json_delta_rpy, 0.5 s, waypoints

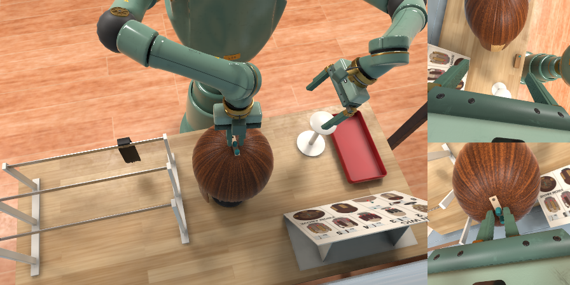R 548 -92 398, 20 -3 -98, 14 99 0, 19. L 515 136 443, 0 -49 -87, -100 0 0, 110. Base. Camera 920 -231 1205, -42 9 -90, 20 98 0

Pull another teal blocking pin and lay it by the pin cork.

{"right": {"position": {"x": -0.1, "y": 0.5, "z": -7.4}, "rotation": {"roll": -0.1, "pitch": -0.3, "yaw": 0.1}}, "left": {"position": {"x": -0.5, "y": 0.1, "z": 0.3}}, "base": {"forward": 0.2, "left": 0.2, "turn_left": 0.0}}
